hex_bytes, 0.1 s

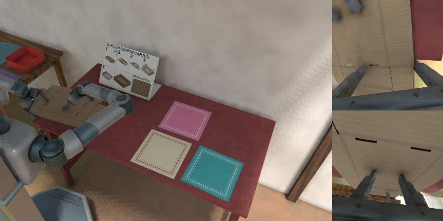R -627 1339 1399, -62 75 22, -34 0 -94, 64. L -801 1357 1372, 12 94 33, -32 35 -88, 128. Base. Camera 2158, 1 70 71, 100 -2 0

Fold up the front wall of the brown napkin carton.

8008008008008008007F68077EB7CD800800800000800800800
